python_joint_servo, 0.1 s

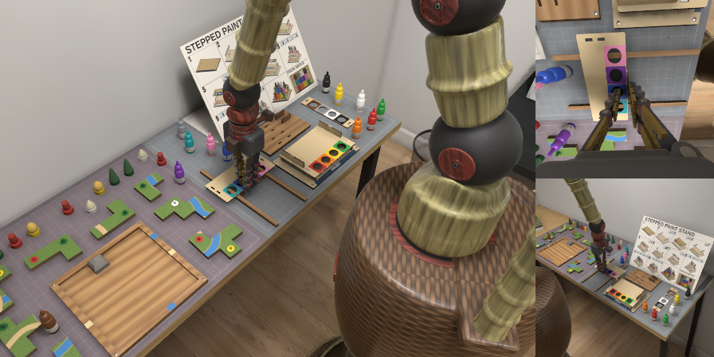R joints 30 23 46 92 0 18 -89, 454 -240 836, 0 0 -100, -86 51 0, 18. Torso joints 317. Base. Camera 229 581 1722, 14 -68 -72, -98 -20 0
arm.servo_j([0.517, 0.404, 0.806, 1.608, -0.002, 0.321, -1.549])
arm.gripper.move(0.018)
torso.move(0.317)
base.move(0.000, 0.000, 0.000)

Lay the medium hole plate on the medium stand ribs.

arm.servo_j([0.521, 0.414, 0.813, 1.603, 0.018, 0.302, -1.572])
arm.gripper.move(0.000)
